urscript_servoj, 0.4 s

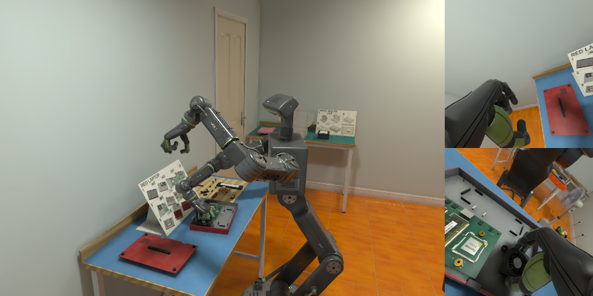R joints 73 -9 -98 38 -67 96 55, 432 46 35, 0 -2 -100, -99 14 0, 53, tips 15 11 125, 24 79 125, 6 80 124, -10 43 56, -22 42 51. L joints 125 59 -81 88 86 -99 32, 482 358 504, -1 1 -100, -100 -9 1, 18, tips 17 -23 106, 17 -70 108, 6 -43 74, -10 -40 66, -22 -39 60. Torso joints 450. Base. Camera 176 1491 877, 10 -95 -29, -99 -11 0
servoj([1.2749, -0.1561, -1.7050, 0.6627, -1.1687, 1.6717, 0.9570]) # right
rq_move(114) # right
set_thumb([0.015, 0.011, 0.125]) # right
set_index([0.024, 0.079, 0.125]) # right
set_middle([0.006, 0.080, 0.124]) # right
set_ring([-0.010, 0.043, 0.056]) # right
set_little([-0.022, 0.042, 0.051]) # right
servoj([2.1812, 1.0340, -1.4135, 1.5385, 1.5003, -1.7318, 0.5580]) # left
rq_move(206) # left
set_thumb([0.017, -0.023, 0.106]) # left
set_index([0.017, -0.070, 0.108]) # left
set_middle([0.006, -0.043, 0.074]) # left
set_ring([-0.010, -0.040, 0.066]) # left
set_little([-0.022, -0.039, 0.060]) # left
set_torso([0.450])
set_base([0.000, 0.000, 0.0000])

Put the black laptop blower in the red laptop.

servoj([1.2675, -0.1615, -1.7085, 0.6465, -1.1722, 1.6694, 0.9451]) # right
rq_move(153) # right
set_thumb([0.015, 0.016, 0.124]) # right
set_index([0.024, 0.075, 0.125]) # right
set_middle([0.006, 0.079, 0.124]) # right
rq_move(205) # left
set_thumb([0.017, -0.023, 0.107]) # left
set_little([-0.021, -0.039, 0.060]) # left
set_base([0.000, 0.000, 0.0001])
